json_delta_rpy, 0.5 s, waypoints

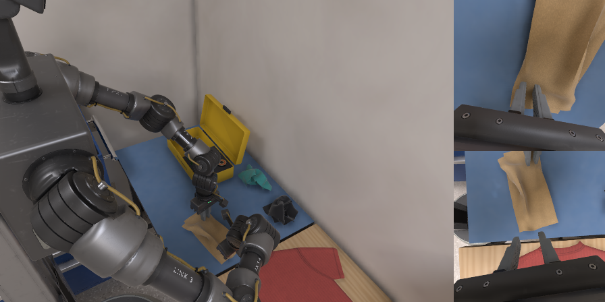R 450 -153 103, 7 37 -93, 98 15 13, 34. L 476 70 14, 0 0 -100, -97 -24 0, 14. Base. Camera 88 -672 1072, 41 64 -65, 85 -52 3

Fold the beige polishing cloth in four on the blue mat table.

{"right": {"position": {"x": 0.8, "y": 0.2, "z": -0.4}}, "left": {"position": {"x": 1.7, "y": -11.3, "z": 32.0}, "rotation": {"roll": -3.8, "pitch": -1.9, "yaw": 16.6}, "grip": 0.18}, "base": {"forward": 0.1, "left": 0.0, "turn_left": 0.0}}
